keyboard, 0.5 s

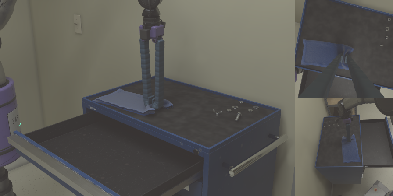R 15 539 1410, 1 100 0, 78 -1 -63, 7. Camera 1530, -1 35 94, 100 2 0

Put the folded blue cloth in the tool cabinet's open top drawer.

> a7 r41 w5 j1 x1
